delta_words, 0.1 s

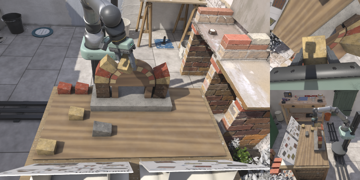R -1 513 688, 31 95 -3, -80 27 54, 56. Base. Camera 858, 5 70 71, 100 -7 0

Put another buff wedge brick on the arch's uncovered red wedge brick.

R right 44 up 24 away 27 tipaway 7 cw 17 tipright 1 close 10 B500500500
